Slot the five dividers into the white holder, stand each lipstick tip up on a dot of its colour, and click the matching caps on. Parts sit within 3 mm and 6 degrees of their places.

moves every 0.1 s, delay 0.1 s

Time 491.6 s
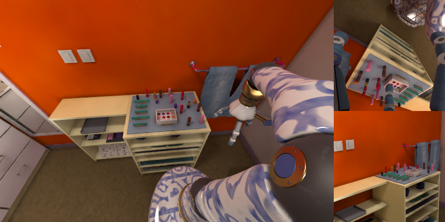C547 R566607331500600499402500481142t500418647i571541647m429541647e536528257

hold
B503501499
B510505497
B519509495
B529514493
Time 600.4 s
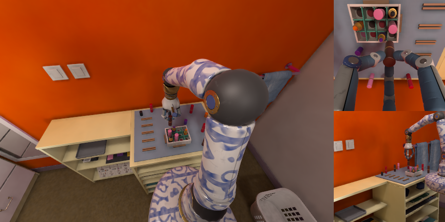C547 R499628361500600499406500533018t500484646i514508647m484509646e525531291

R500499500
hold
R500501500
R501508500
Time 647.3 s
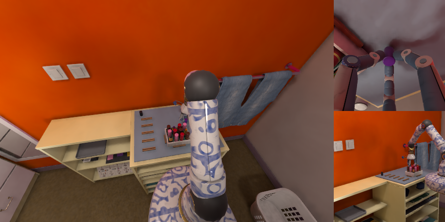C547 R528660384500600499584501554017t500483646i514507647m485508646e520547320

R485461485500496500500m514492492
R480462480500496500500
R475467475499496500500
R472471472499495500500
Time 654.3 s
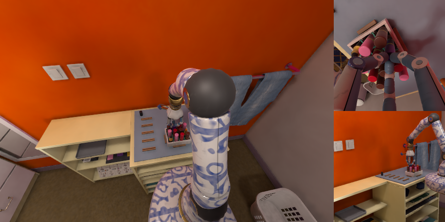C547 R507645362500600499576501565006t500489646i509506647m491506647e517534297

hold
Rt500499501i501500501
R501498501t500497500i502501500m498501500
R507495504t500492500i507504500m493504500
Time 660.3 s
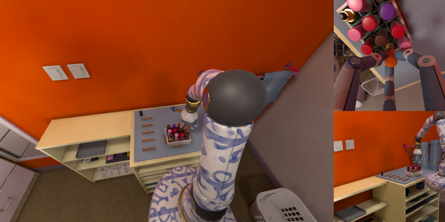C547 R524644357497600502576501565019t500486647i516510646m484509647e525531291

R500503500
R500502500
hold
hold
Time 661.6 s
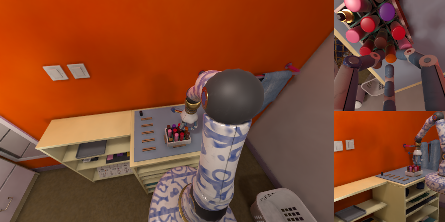C547 R524646357497600502576501564026t500482647i519512647m481511648e524531292

Rt500497499i500499500
Ri499499500
Rt500504500i498498500m503498500
R500498500498500498500t500510500i493496500m508495500
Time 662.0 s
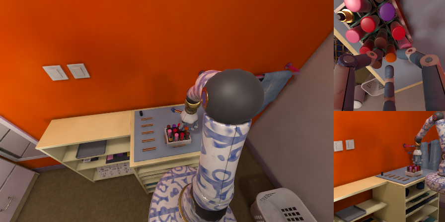C547 R524646357497600502576501564029t500478646i520512647m481511647e524531292

R501497501497500497500t500511500i490494500m510494500
Rt500506497i491495496m509495496
R502499501t500502500i498499500m502499500
Rt500501501i498499501m501499501
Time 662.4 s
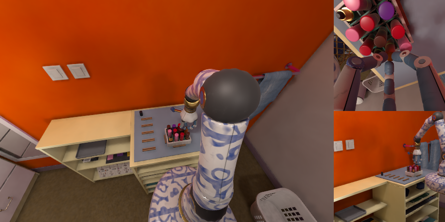C547 R525645357500600499576501564007t500488645i510506645m491505645e524532293

Rt500508497i491495496m509495495
Rt500501500i499500500m501500500
Ri500500501m499501501
hold
R500501500
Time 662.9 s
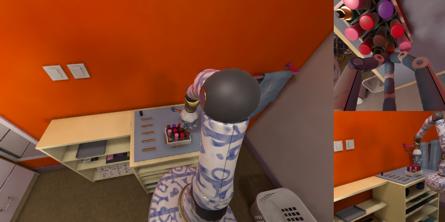C547 R525645357500600499576501565004t500490646i509505646m492505646e524532293

R500504500
R500507500
R500509500
R500513500
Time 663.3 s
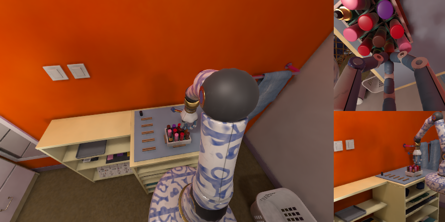C546 R525646358500600500576500564004t500489646i509504646m491504646e524532294

R499515499
R499516499i501502501
R499514499t500502500i498500500m502500500
R500502500t500505498i494498498m506498498
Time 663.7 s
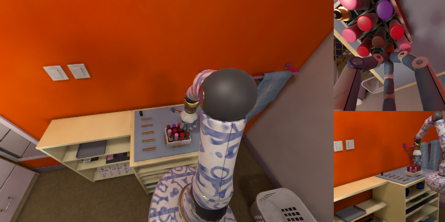C546 R525647358500600500576500564005t500489646i509504645m491504645e523532295

R500490500
R500488500
R500491499t500498501i503502502m498501502
hold
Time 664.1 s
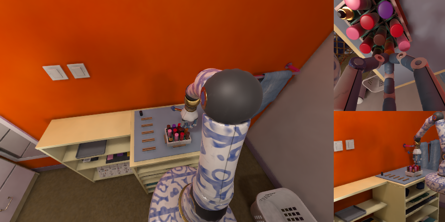C546 R525643357500600499576501565000t500492645i506504645m493504645e524531293

Rm498501501
R499499500t500496500i503502500m497502500
R492496504500498500500t500491500i508504500m492505500
R483492510500495500500t500486500i512507500m488507500
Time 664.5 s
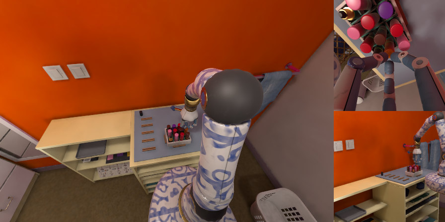C547 R524643358500600499576501565008t500488646i510506646m490506646e524531292

R471494518500490500500t500484500i514508500m486508500
R460497525500486500500
R453501528500484500500
R451504530500484500500
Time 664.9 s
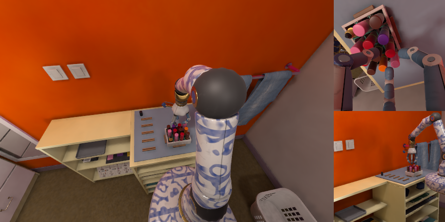C547 R511641366500600499565501576040t500471646i524514646m476514646e520533296

R451506529500484501500
R451507529500483501500
R451508530501483501500
R452509530501483500500
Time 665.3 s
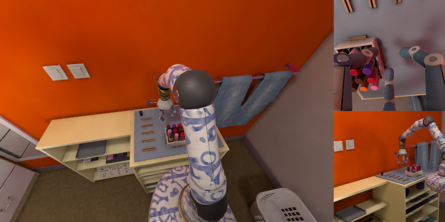C547 R490644378500600498545502589043t500470646i525515646m475514646e512540308

R453510529501483500500
R452511529501483501500
R452512530501484501500
R452512530501484501500
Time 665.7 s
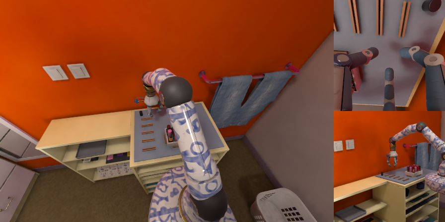C547 R470648389500600498522502597043t500470646i525515646m475514646e503552320

R454514529501484501500
R457515526501485501500
R467515520501488501500
R478513514501492500500
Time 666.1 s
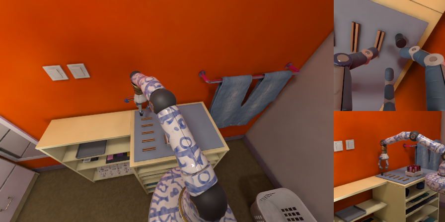C547 R451654400500600498501502600043t500470646i525515646m475514646e493571331

R490508508501496500500
hold
hold
hold
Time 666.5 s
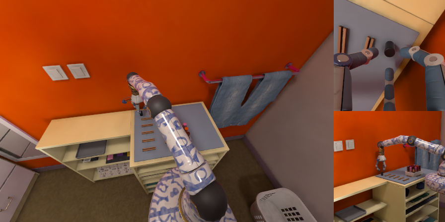C547 R447657403500600499495501600043t500470646i525515646m475514646e489581335

R500505500t500504500i496498500m504498500
R500510500
R499513499t500504500i496498500
R499513500t500504500i496498500m504498500
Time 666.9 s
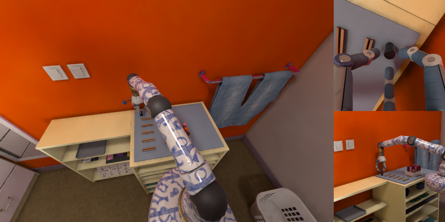C547 R447660403500600499495501600036t500474646i522513646m478513646e489582335

R500511500t500504500i496498500m504498500
R500508500t500504500i496498500m504498500
Rt500504500i496498500m504498500
R500501500t500504500i496498500m504498500
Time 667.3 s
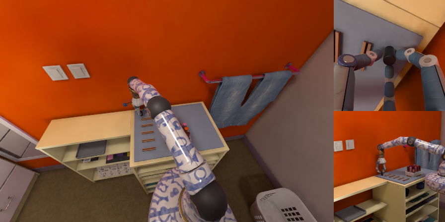C547 R447664403500600499495501600025t500479646i517510646m482510646e488583335

Rt500504500i496497500m504498500
R501498499t500504500i496497500m504497500
R503491496t500501500i498499499m502498499
R507482492t500505498i492496496m508495496
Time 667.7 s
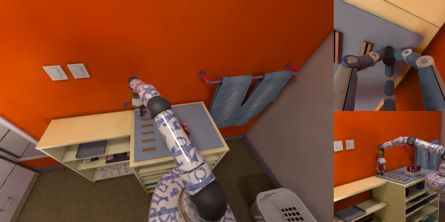C547 R447663403500600499495501600020t500482647i515509647m485509647e489583335

R516475483500497500500t500510495i487493492m513492492
R524473474500495500500t500512494i486492492m514492492
R530473467499493500500
R533475464499493500500
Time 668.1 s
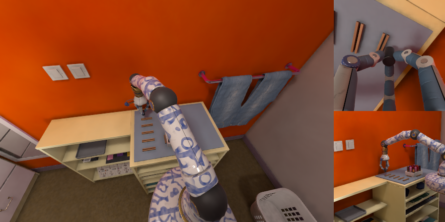C547 R456652393499600499489500599017t500483646i514508646m486508646e496562327

R534478462499492500500t500510495
R535481461499492500500
R536482461499492499500
R536483461499493499500
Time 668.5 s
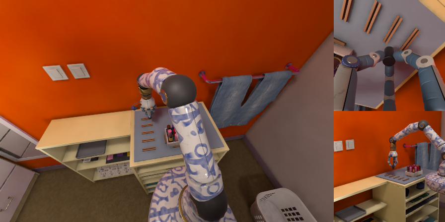C547 R471644377499600500478500597017t500483646i514508646m486508646e507544313

R536485461499493499500
R536486460499492499500
R536488460499492500500
R536489461499492500500
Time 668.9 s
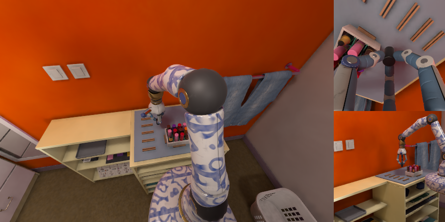C547 R486638361499600500467499594017t500483646i514508646m486508646e517534297

R535491462499493499500
R533494464499493499500
R526499472498495499500
R518503481498497499500
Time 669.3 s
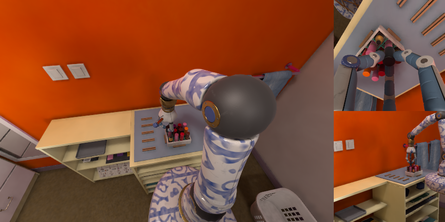C547 R498635348499600500459499591017t500483646i514508646m486508646e523529284

R508503491
R503501497500499500500
hold
hold
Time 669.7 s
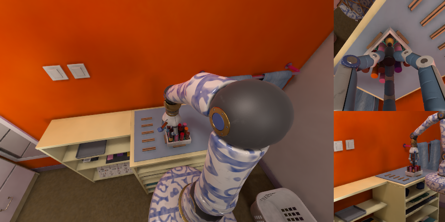C547 R502636344500600500457500590017t500483646i514508646m486508646e525528280

R500508501499500499500t500509496i489493494m511493494
R499516501t500507497i491495496m509494496
R499518501t500505498i493496497m507495497
R500516500t500504498i494497497m506496497
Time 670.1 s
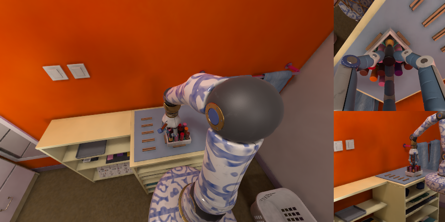C547 R502641344500600498457502590018t500482646i514508646m486508646e524529283

R500511500i495497497m505497497
R500507500t500504498i496498498m504497497
R500505500t500503499m504497498
R500505499i497498499
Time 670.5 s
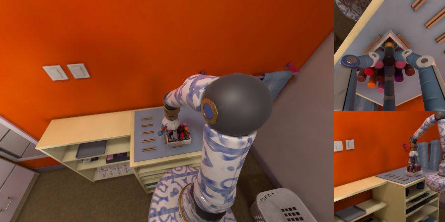C547 R502645344500600499457501590019t500482646i514509646m485508646e523530286

R500504500m503498499
R500504500
R500505500
R500505500
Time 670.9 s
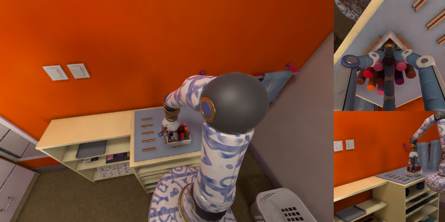C547 R502647344500600499457501590019t500482646i515509646m485508646e523530287

Ri497498499
hold
hold
R500500500t500501499i499499499m502499499
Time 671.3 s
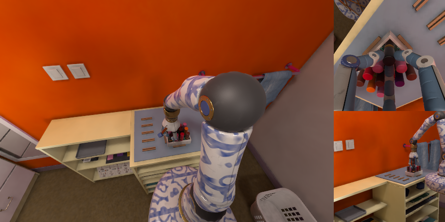C547 R502648344500600499457501590019t500482646i515509646m485509646e522530288

R500500500500501500500t500499500i500500499m500499500
Ri501501500m499500500
Rt500499500i501501500m498501500
Rt500498500i502501500m498502500
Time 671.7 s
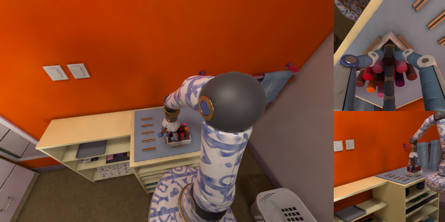C547 R502648344500600499458501591022t500480646i516509646m484509646e522530288

Rt500498500i502501500m498502500
Ri503502500m498501500
Rt500499500m498501500
R500499500
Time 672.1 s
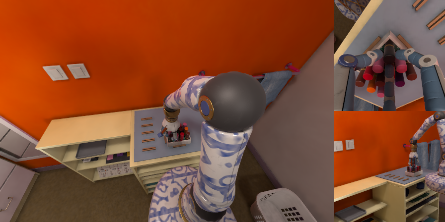C547 R502648344500600499458501591027t500478646i518511646m482511646e522530288

R501494500
R501490500
R500492500
hold
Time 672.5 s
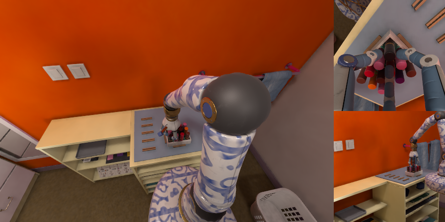C546 R502645344500600499458501591028t500478646i519511646m481511646e523530286

hold
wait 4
R501501500
hold
hold
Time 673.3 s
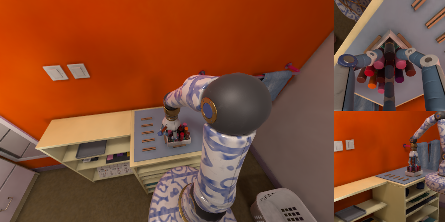C547 R502645344500600499458501591029t500478646i519511646m481511646e523530286

hold
Rt500505500i496497500m504497500
R500499499501499501500t500511500i491495500m509495500
Rt500509500i492495500m507496500
R500500499500500500500t500506497i491495496m509495496
Rt500501500i499499500m502499500
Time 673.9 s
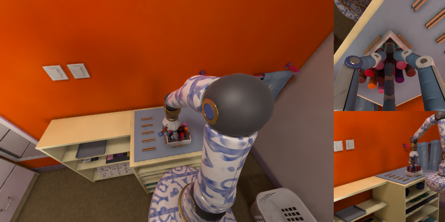C546 R502645344500600499457500590011t500487646i512507646m488507647e523529286

Rt500502500i497498499m503498499
R500499500t500510496i488493493m512493493
Rt500500501i500500501m500500501
Rt500502499i497498499m503498499
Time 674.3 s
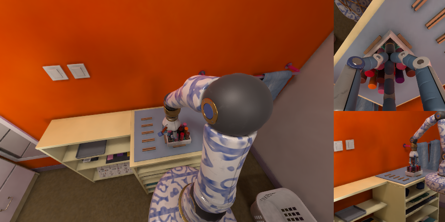C547 R502645344500600499457501590001t500491645i507504644m493504644e523530286

R500501500t500498502i503502503m497502503
R500503500t500502499i498499499m502499499
R500507500t500507497i491495495m509495495
R500510500t500499501i501501501m499501501
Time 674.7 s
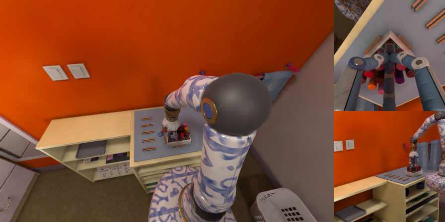C547 R502646344500600499457501590001t500491646i507504645m493504645e523530286

R500511500i503502502m497502502
R500514500t500498501m496503503
R500514500t500498501i503503503m495504504
R500512500t500497502i504503504
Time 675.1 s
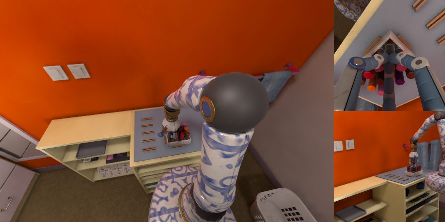C546 R501647344500600500457500590000t500491645i507503644m494503644e522530288

R500501500t500500501i502502502m498502502
R500489500t500504498i497499499m503499499
R500488500t500507497i494497497m506497497
R500492500t500498501i502501502m498501502
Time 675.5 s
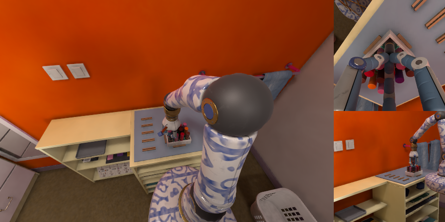C547 R502644344500600499457501590000t500492645i507504645m493504645e523529285

hold
Rt500498501
R501498499t500497500i503502500m497502500
R501490500t500492500i507505500m493505500
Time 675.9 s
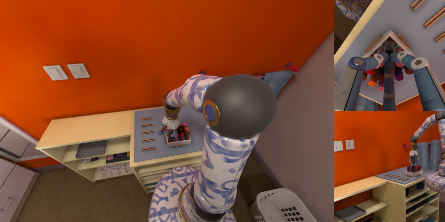C547 R502643344500600499457501590005t500489647i509505647m491505647e523529284

R501480500t500487500i512507500m488507500
R506467498t500484500i515509500m485509500
R511458495t500483500i516509500m484509500
R514454494t500482500i516509500m484509500
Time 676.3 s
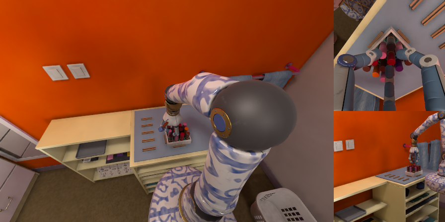C547 R503633343500600499457501590035t500474647i522513647m478512647e525528279

R513455495t500482500i516509500m484509500
R510463496t500482500i516509500m484510500
R507474497t500483500i516510500m484510500
R504486499t500483500i517510500m483510500
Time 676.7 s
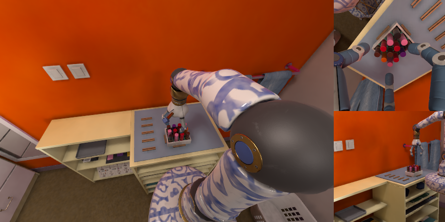C547 R508616342500600500457500590079t500451647i541523647m459524647e528527268

Rt500483500i517510500m484509500
Rt500483500i516509500m484509500
Rt500483499i516509499m484509499
Rt500489500i512507499m487507499
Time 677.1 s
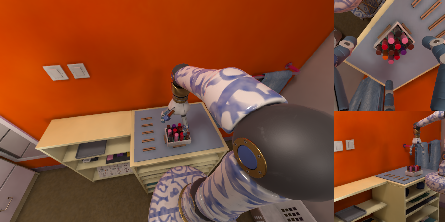C547 R509614342500600499457501590132t500426647i564537647m436537647e529527266

Rt500494500
Rt500495500
Rt500497499
hold
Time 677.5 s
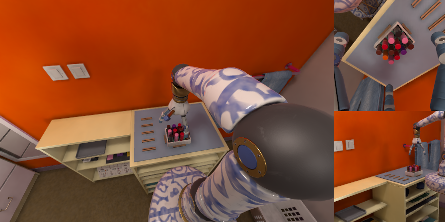C547 R509614342500600499457501590142t500418647i571541646m428541646e529527266

hold
hold
hold
hold
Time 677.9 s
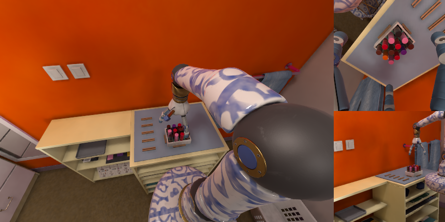C547 R509614342500600499457501590142t500418646i571541646m428541646e529527266

hold
hold
hold
hold
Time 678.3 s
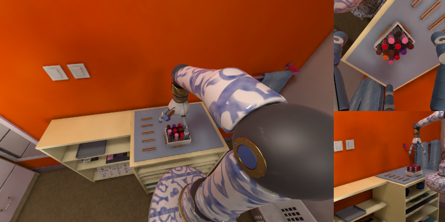C547 R509614342500600499457501590142t500418646i571541646m428541646e529527266

done
